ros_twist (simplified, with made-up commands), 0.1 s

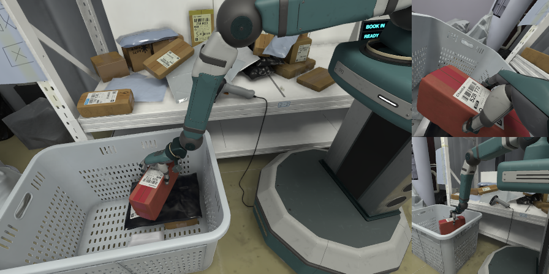R 672 -133 355, 24 12 -96, 87 -47 15, 80, tips 14 -2 125, 21 99 126, 4 88 126. Camera 544 369 981, -11 -73 -67, -98 19 -5

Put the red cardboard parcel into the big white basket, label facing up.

twist: {linear: {x: 0.000, y: 0.000, z: -0.074}, angular: {x: 0.00, y: 0.00, z: 0.00}}
gripper: {position: 0.065}
thumb: {thumb_x: 0.000, thumb_y: 0.000, thumb_z: 0.000}
index: {index_x: 0.000, index_y: 0.000, index_z: 0.000}
middle: {middle_x: 0.000, middle_y: 0.000, middle_z: 0.000}
